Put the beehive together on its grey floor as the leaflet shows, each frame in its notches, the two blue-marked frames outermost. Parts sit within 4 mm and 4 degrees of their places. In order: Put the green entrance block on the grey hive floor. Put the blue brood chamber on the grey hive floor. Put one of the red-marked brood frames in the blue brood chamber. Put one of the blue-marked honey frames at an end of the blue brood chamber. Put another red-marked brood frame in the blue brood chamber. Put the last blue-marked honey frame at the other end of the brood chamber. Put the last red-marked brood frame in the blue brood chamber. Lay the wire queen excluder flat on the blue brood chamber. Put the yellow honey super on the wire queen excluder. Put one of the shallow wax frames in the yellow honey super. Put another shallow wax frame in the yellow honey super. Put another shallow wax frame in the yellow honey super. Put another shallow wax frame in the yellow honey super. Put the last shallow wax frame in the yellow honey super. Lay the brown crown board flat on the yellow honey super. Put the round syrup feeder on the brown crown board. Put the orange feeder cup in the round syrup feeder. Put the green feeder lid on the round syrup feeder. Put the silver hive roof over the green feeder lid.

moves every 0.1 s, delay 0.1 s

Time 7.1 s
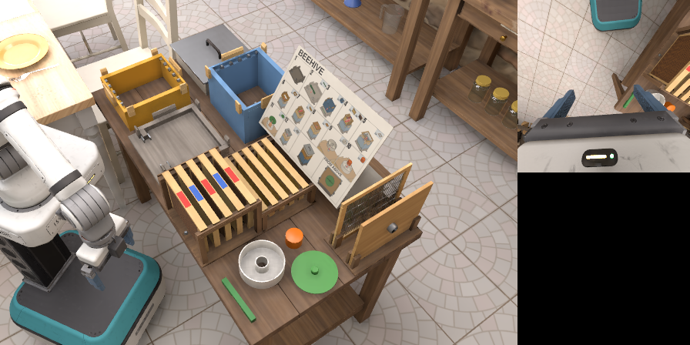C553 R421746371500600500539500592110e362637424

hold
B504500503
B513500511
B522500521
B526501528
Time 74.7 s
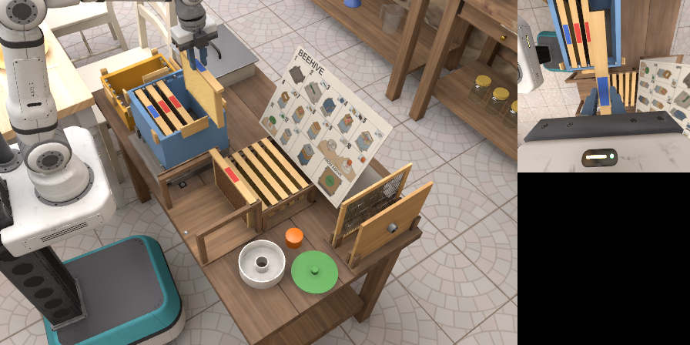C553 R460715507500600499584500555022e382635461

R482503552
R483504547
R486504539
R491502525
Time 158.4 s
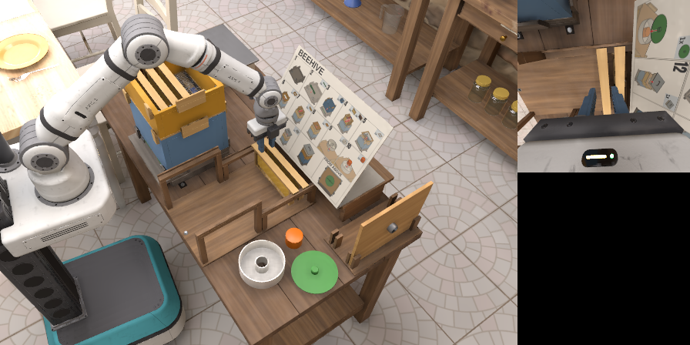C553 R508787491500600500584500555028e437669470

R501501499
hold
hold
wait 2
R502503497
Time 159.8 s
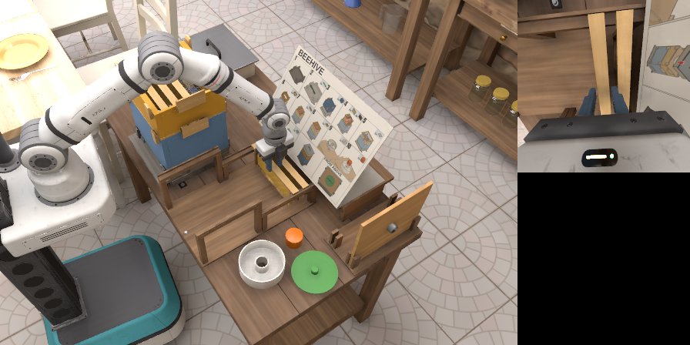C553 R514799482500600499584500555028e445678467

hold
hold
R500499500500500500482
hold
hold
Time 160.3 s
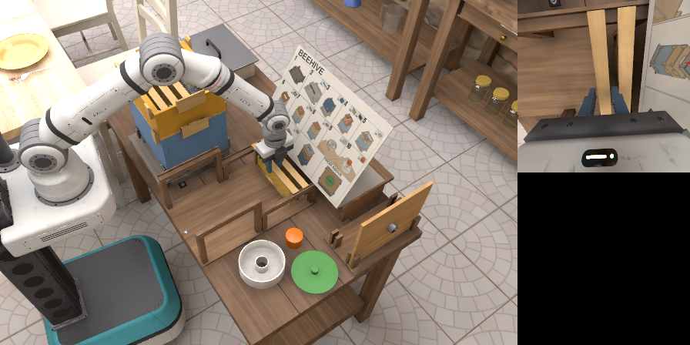C553 R514801482500600499584500555028e446679467

hold
hold
hold
R500492500
R500483500
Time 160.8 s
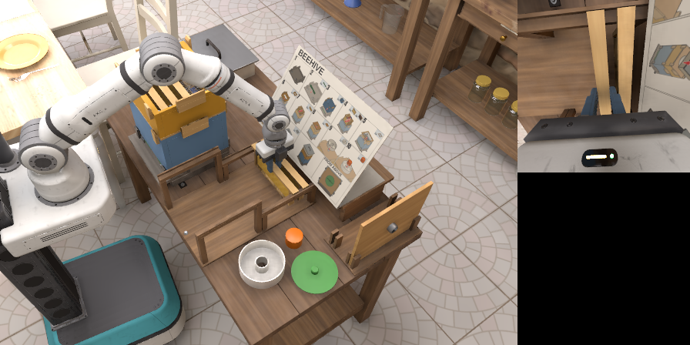C553 R514800482500600499584500555021e446679467

R500467500
R499455500
R500445500
R499442500
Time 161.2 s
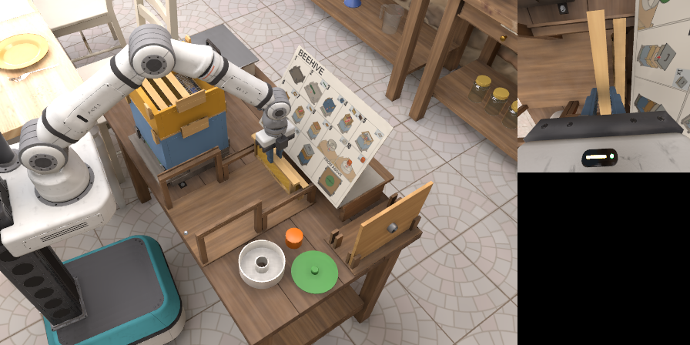C553 R514786482500600499584500555021e442672466

R496442500
R491443500
R486444499
R482445499
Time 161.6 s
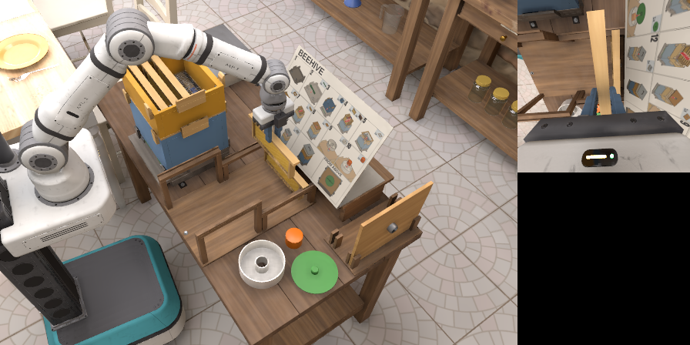C553 R512762482500600499584500555021e432661464

R479446500
R477447501
R475448501
R473449501
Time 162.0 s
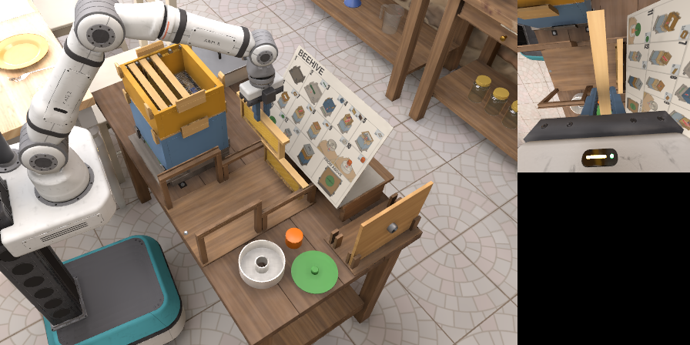C553 R503740482500600499584500555021e419650462

R471450504
R470452508
R467457514
R463464521
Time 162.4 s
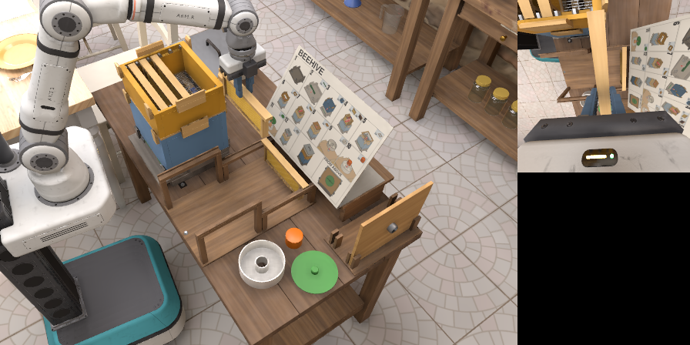C553 R491719485501600499584500555021e404642460

R460473529
R459481535
R459488539
R460491540
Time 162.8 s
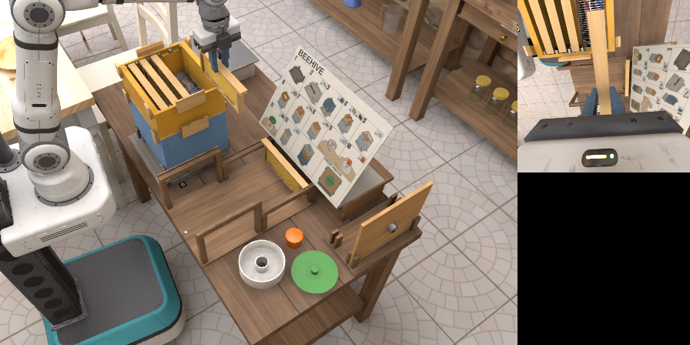C553 R475709497500600499584500555021e391637461

R460495541
R459498541
R459501541
R460504540
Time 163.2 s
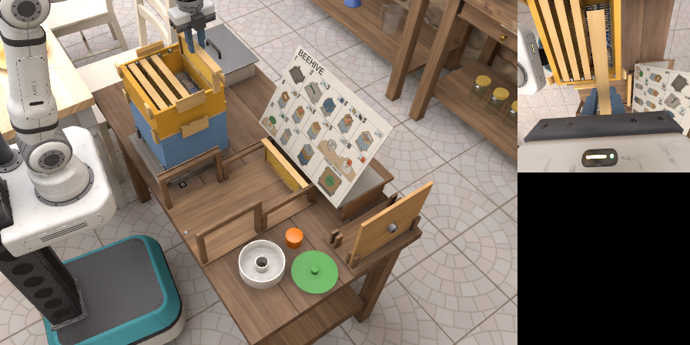C553 R458707515500600499584500555021e383635462

R465506537
R471506531
R481505519
R490503509
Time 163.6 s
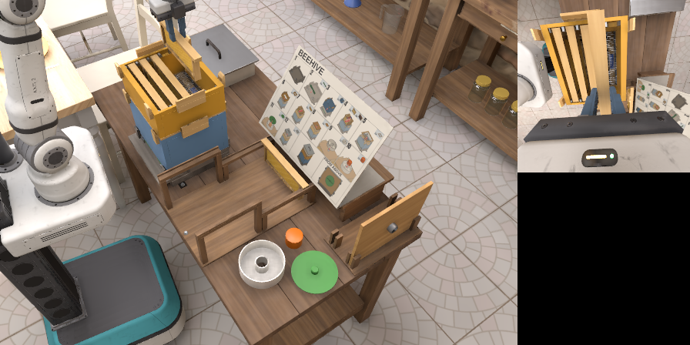C553 R444709529500600499584501555021e379635464

hold
R500500501501500500500
hold
hold
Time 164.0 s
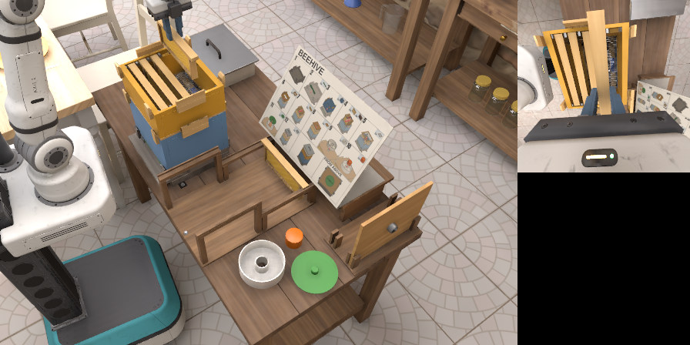C553 R443710530500600500584500555021e378635465

hold
R500505500
R500513500
R500526501
R500537501
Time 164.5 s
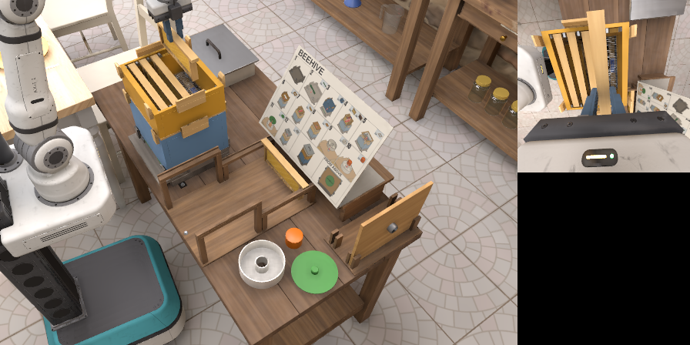C553 R443712530500600500584500555021e379635465

R500544501501500501500
R500545502503500501500
R499538501503500502500
R499529501503500502500
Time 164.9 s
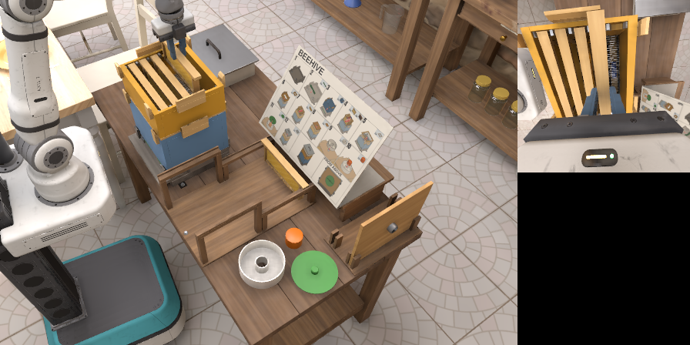C553 R443729531499600501584500555021e382636468

R499519501
R500512500
R500508499
R501505497
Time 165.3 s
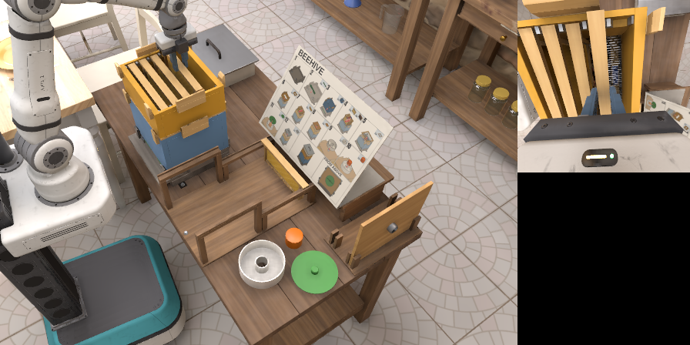C553 R443739531497600504584500555021e385637470

R502505497498500499500
R501505499497500497500
R500507501497500498500
R499507501498500499500
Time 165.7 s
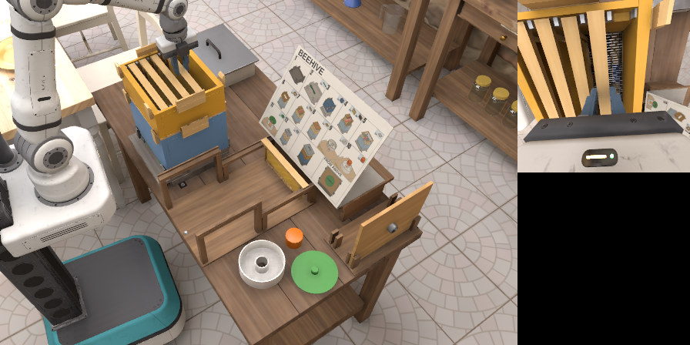C553 R443741530499600502584500555021e386637471

hold
hold
hold
R500500500501500500510
R500500500501500500507
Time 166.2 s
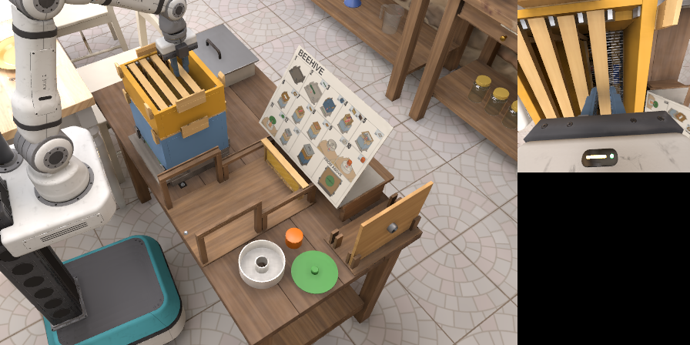C553 R443743530500600500584500555021e386638473

hold
R500501500500500500500
R500499500
R500493500
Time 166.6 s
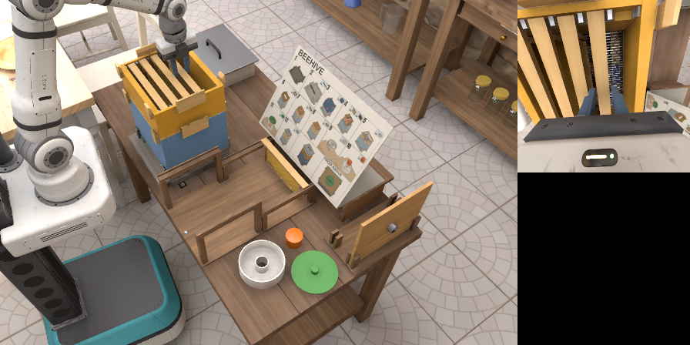C553 R443743530500600500584500555028e386638472

R500486500
R502481498
R507479494
R518480485
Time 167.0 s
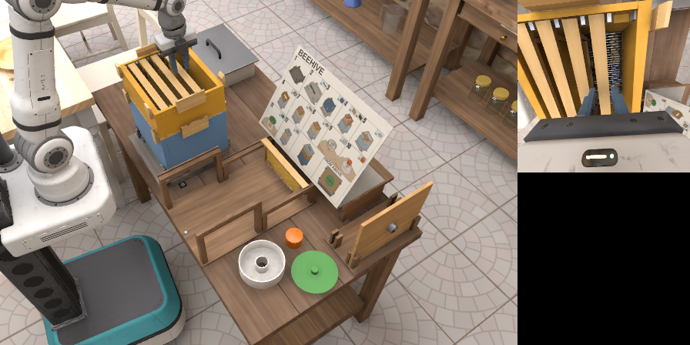C553 R443738530500600500584500555028e385637471

R529483476
R537485470
R541487468
R543491468
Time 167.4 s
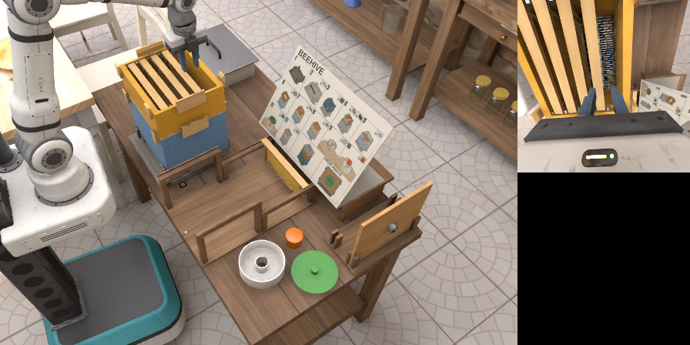C553 R454731521500600501584500555028e386637467

R543496468
R543508472
R541520477
R539532484
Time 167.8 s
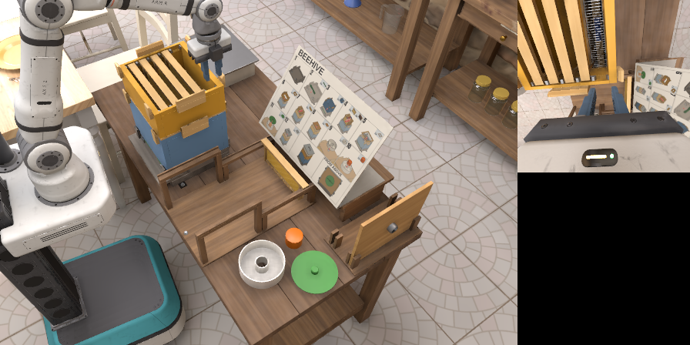C553 R471730508500600501584500555028e394639466

R536539489
R534542491
R532543493
R532544493
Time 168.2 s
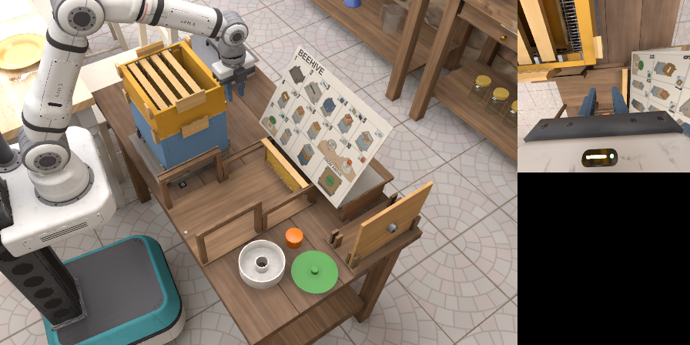C553 R487745502499600501584500555028e409646469

R531544494
R531544494
R531544494
R531544494
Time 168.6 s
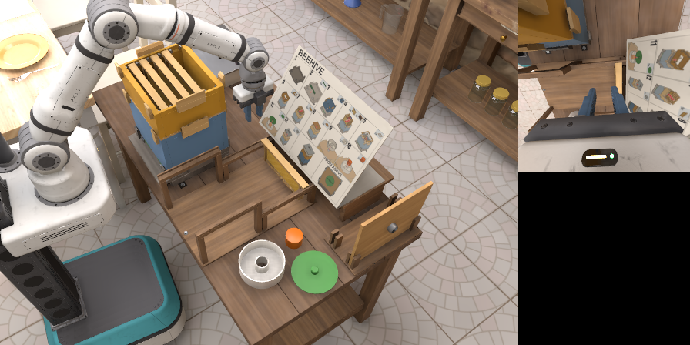C553 R500763499500600500584500555028e424656471

R531543494
R527539494
R523532495
R515520497
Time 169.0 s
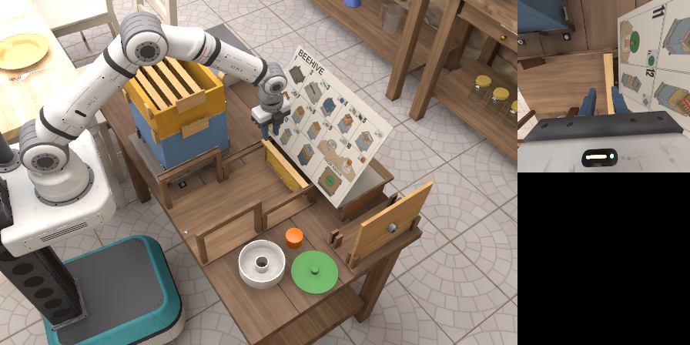C553 R512781497499600500584500555028e438670473

R507509499
R502502499
hold
hold
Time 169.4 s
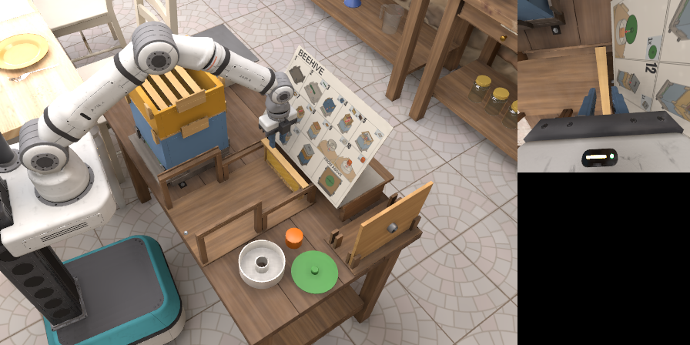C553 R516786496500600500584500555028e442675473

hold
hold
R502503497
R505508493499500500500
R509515486
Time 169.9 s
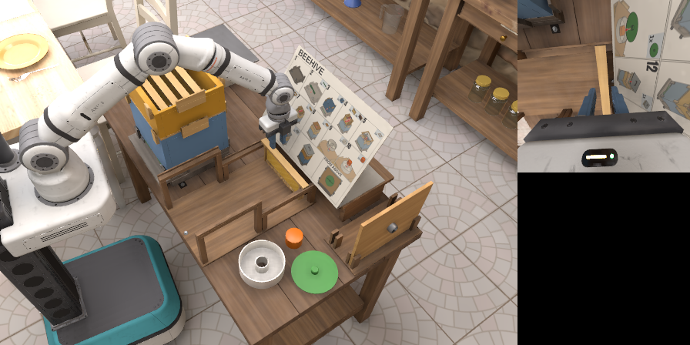C553 R517787495500600500584500555028e442675473

R512519481
R511521482
R508519487
R503516494
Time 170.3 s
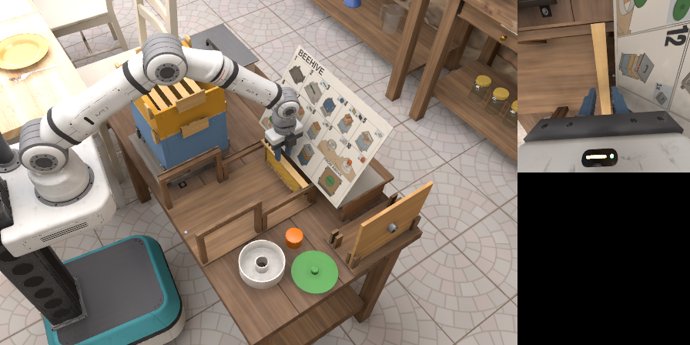C553 R521795488500600500584500555028e447681470

R501511498
R500506500
R500502500
hold
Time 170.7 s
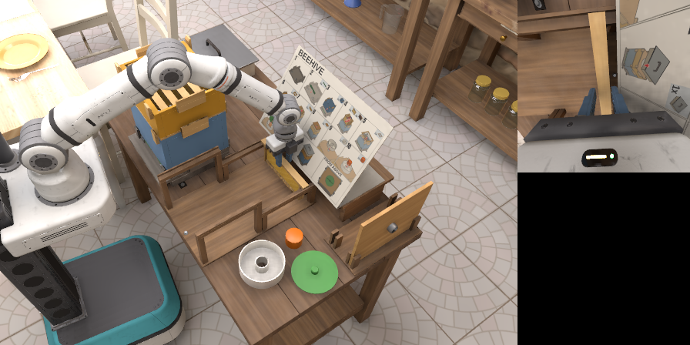C553 R522799487500600500584500555028e449684470

R500500500500500500482
hold
hold
hold
hold
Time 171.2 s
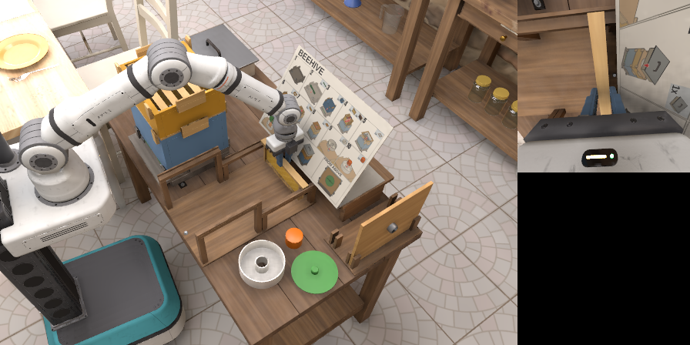C553 R522799487500600500584500555022e449685470

hold
R500492500
R500482500
R500466500
R499455500
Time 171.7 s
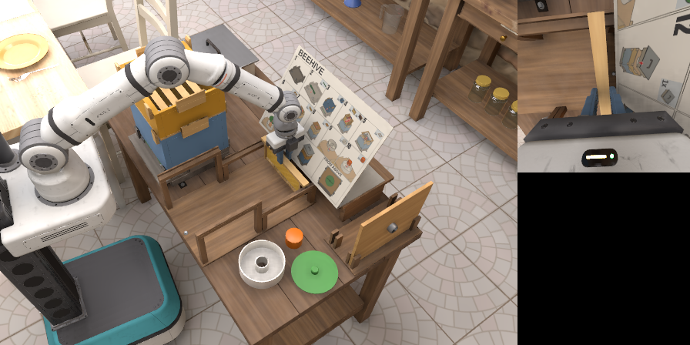C553 R522795487500600500584500555021e448683469

R499447500
R498446501
R491449508
R482453517
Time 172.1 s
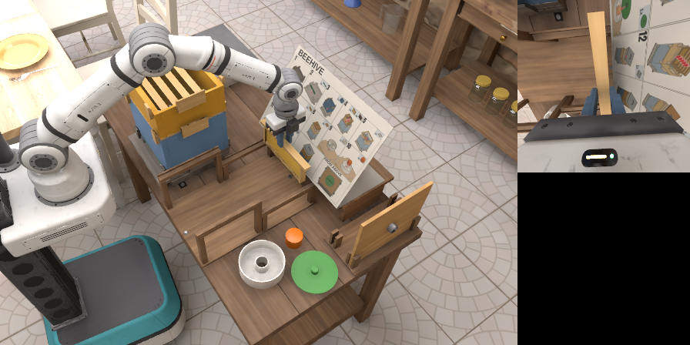C553 R521773487500600500584500555021e441673468

R475455524
R473456526
R472458527
R471459528
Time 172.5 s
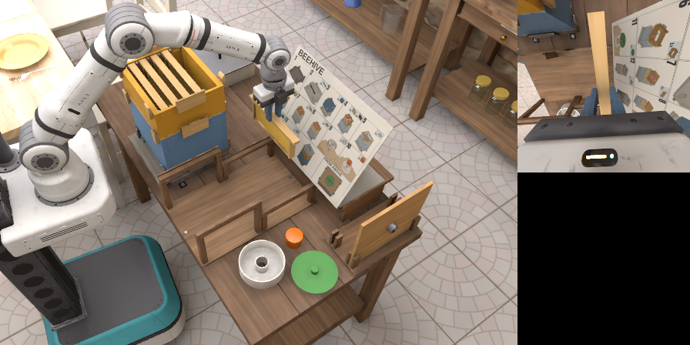C553 R511755497500600500584500555021e431661470

R472458529
R473457528
R474456528
R474456527
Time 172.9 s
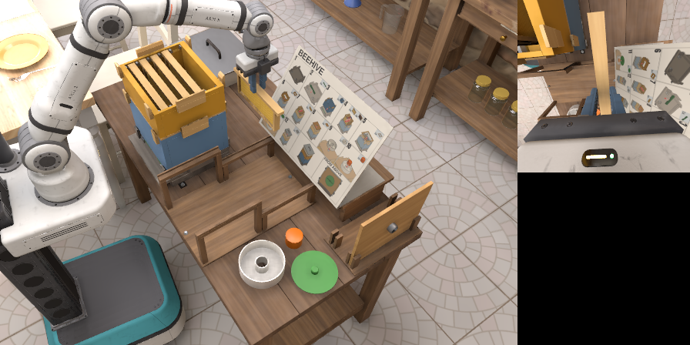C553 R500738509500600499584500555021e419653473

R473456527
R472457527
R469459526
R466461525
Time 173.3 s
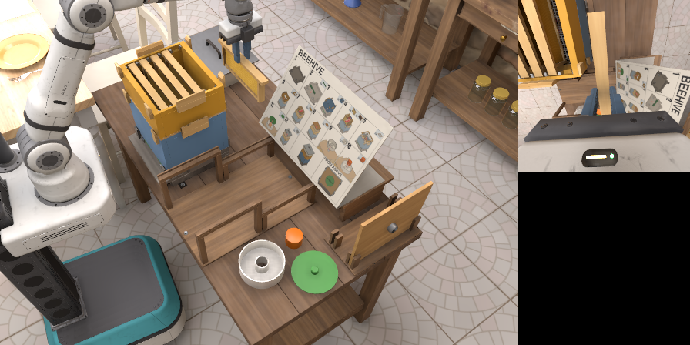C553 R489719521500600499584500555021e410648475

R460467523
R455474522
R449486518
R447495514
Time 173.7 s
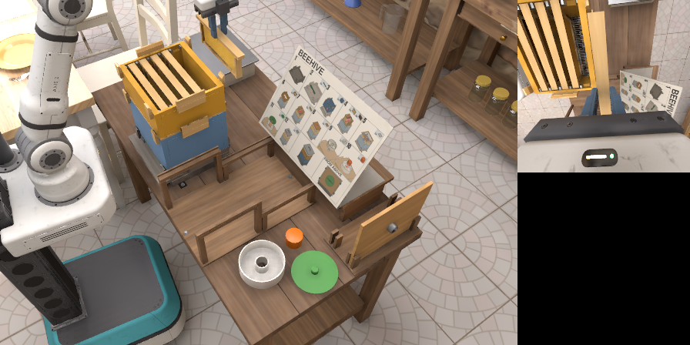C553 R472707531500600499584500555021e399643475

R450503510
R458506507
R473506504
R487502502
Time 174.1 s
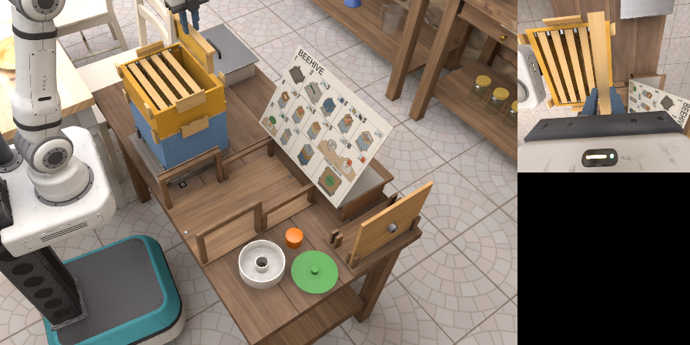C553 R453708535500600499584500555021e387638471

hold
R499500500
R500500500
hold
hold
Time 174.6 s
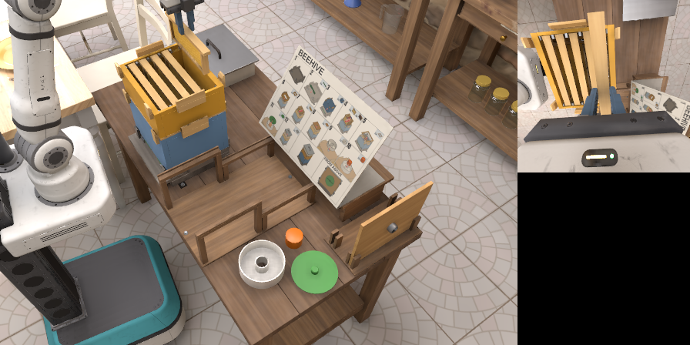C553 R451709535500600499584500555021e385637470

hold
R500505500
R500513500
R500526500
R500537500501500500500
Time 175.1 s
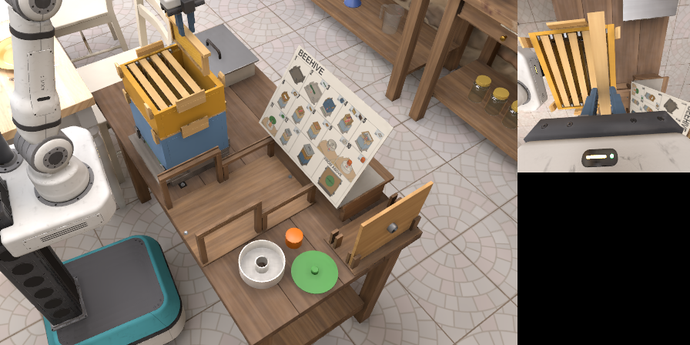C553 R451711535500600500584500555021e385637471

R500544500502500501500
R500545501502500501500
R499538501502500501500
R499529501503500501500
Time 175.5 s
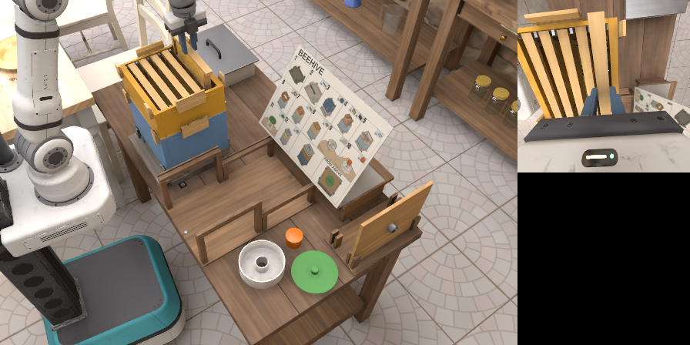C553 R451728536499600501584500555021e388639473

R499519500
R500513500
R501507499
R502504497
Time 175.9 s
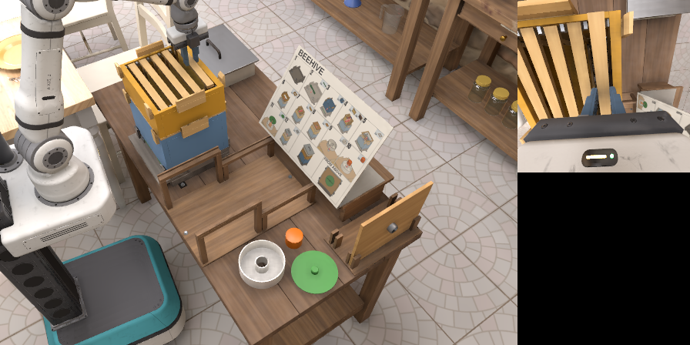C553 R451738536498600504584500555021e390640475

R502503497498500499500
R501504499496500498500
hold
R499500500499500499500
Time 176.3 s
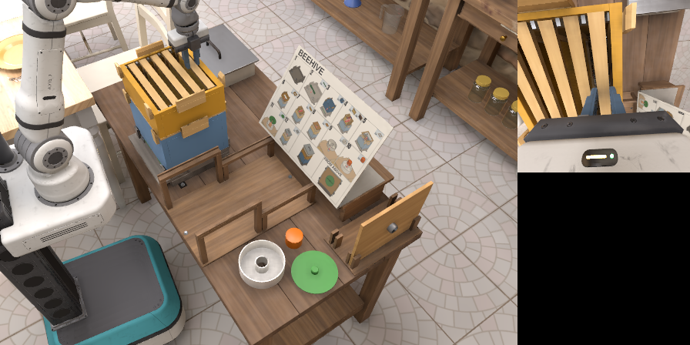C553 R451740535499600501584500555021e391640476

hold
hold
R500500501500500500510
R500500500500500500507
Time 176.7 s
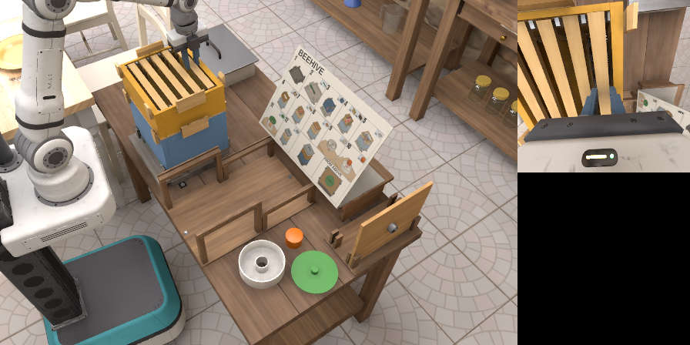C553 R451740535500600500584500555021e391640476

R500500500
hold
R500499500
R500493500
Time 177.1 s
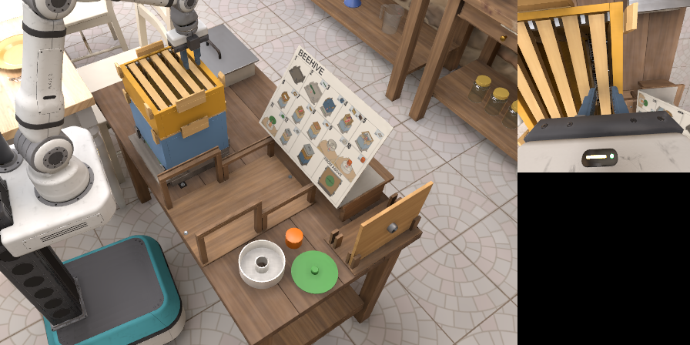C553 R451740535500600500584500555028e391640476

R500485499
R503480495501501500500
R508479490503503500500
R517482478506507500500
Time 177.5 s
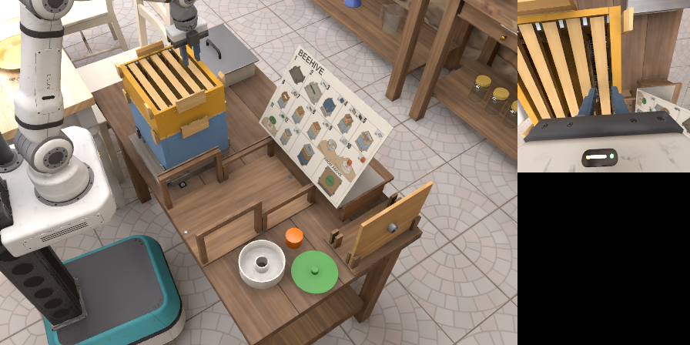C553 R452735535500600501584499554028e390639474

R526486467509510499503
R533491460511512498500
R536496459512513498500
R537501459512513499500
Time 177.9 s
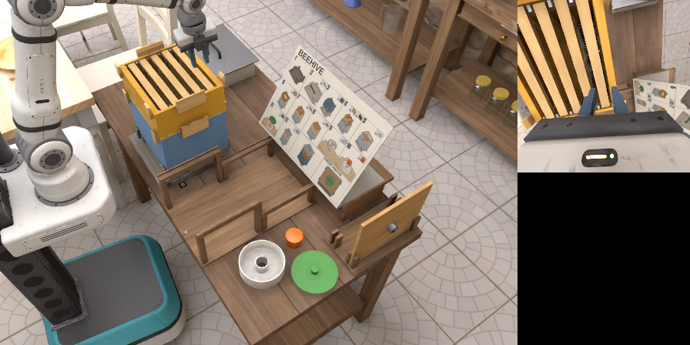C553 R461729522502599513590492543031e388637466

R538504459511513498500
R538507459511513498500
R538509459511513498500
R538511459511513498500
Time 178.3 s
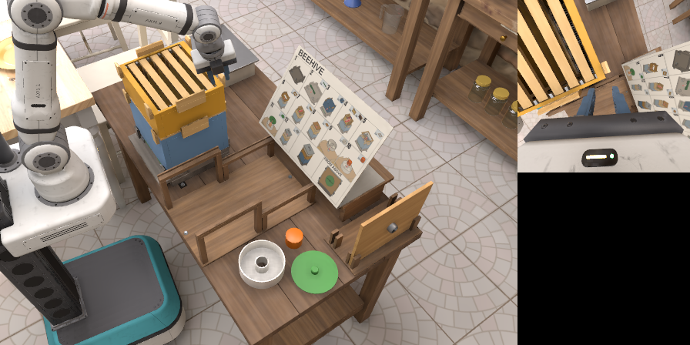C553 R477730505508596528596485523031e391637459

R538513460511512497500
R537514460511512497500
R537515460511513497500
R537515460511513498500
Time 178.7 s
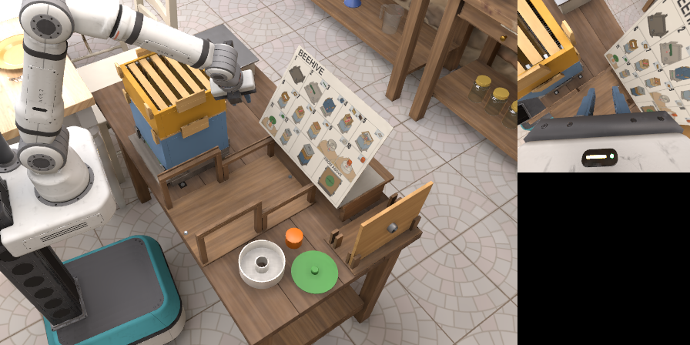C553 R492735488518589541598480503031e400639454

R537516460511513498500
R537516460511513497500
R536517459511512497500
R535517459511512497500
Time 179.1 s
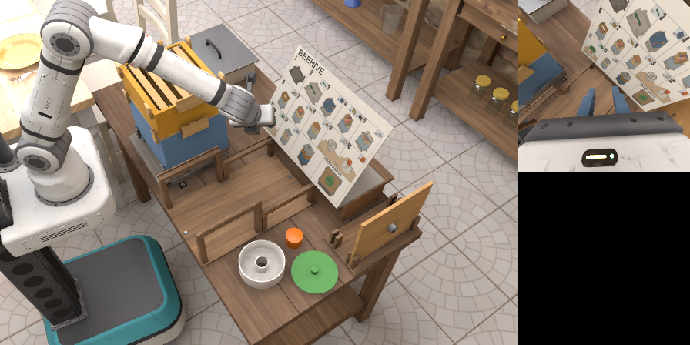C553 R507742471529581551596478481031e411645446

R536517459511513497500
R536517459511513497500
R535517459512513498500
R535517458512513498500
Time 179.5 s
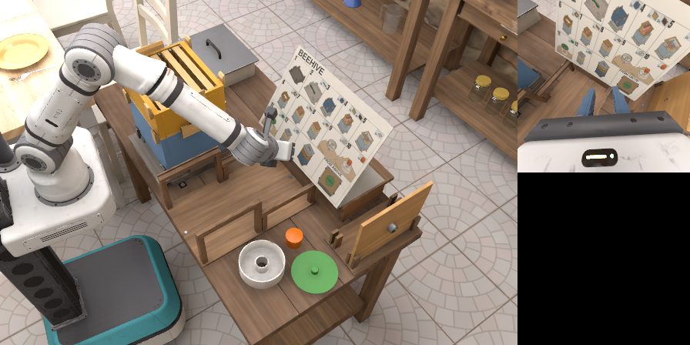C553 R522749454542571557590479461031e423653436

R535518458511513497500
R535518458511513497500
R535518458511513497500
R535518457512514497500
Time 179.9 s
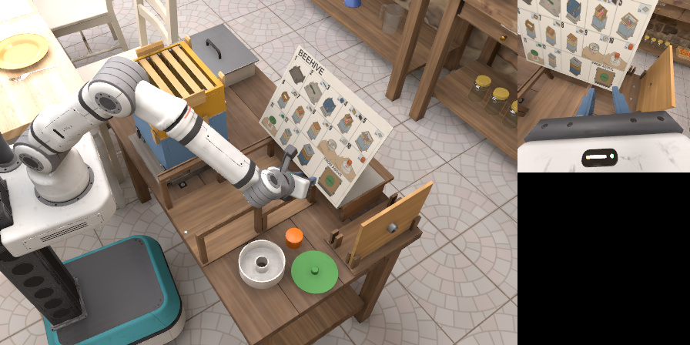C553 R536756436554560559580484442031e433665425

R534518457512514497500
R534518457511514496500
R534517459511513496500
R531516462511512497500
